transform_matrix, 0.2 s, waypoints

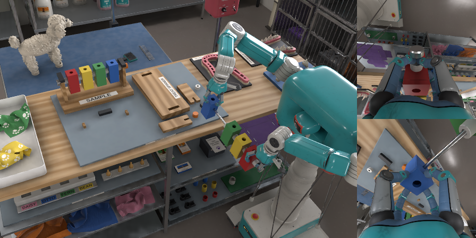R 454 -276 217, 3 -17 -99, 100 9 1, 43, tips 0 -27 122, 28 0 122, 0 29 122, -28 0 121. L 425 59 124, 3 -27 -96, 64 74 -19, 36, tips 0 10 121, 10 0 123, 0 -40 122, -40 0 122. Base. Camera 1200 731 1256, -36 -63 -69, -89 45 6
right matrix: -0.086 0.996 0.026 0.454 0.981 0.089 -0.170 -0.276 -0.172 0.011 -0.985 0.217; gripper: 0.043; thumb: 0.000 -0.027 0.122; index: 0.028 0.000 0.122; middle: 0.000 0.029 0.122; ring: -0.028 0.000 0.121
left matrix: -0.769 0.639 0.027 0.425 0.609 0.744 -0.273 0.059 -0.194 -0.193 -0.962 0.124; gripper: 0.036; thumb: 0.000 0.010 0.121; index: 0.010 0.000 0.123; middle: 0.000 -0.040 0.122; ring: -0.040 0.000 0.122
base: 0.000 0.000 0.000

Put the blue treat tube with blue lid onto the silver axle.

right matrix: -0.085 0.996 0.027 0.453 0.981 0.089 -0.170 -0.270 -0.172 0.012 -0.985 0.216; gripper: 0.028; thumb: 0.000 0.005 0.102; index: -0.017 -0.001 0.089; middle: 0.003 -0.015 0.090; ring: 0.015 -0.001 0.090
left matrix: -0.768 0.640 0.029 0.425 0.606 0.741 -0.290 0.059 -0.207 -0.205 -0.957 0.126; gripper: 0.021; thumb: 0.002 -0.012 0.106; index: -0.028 0.008 0.086; middle: 0.009 0.001 0.101; ring: 0.002 0.005 0.099
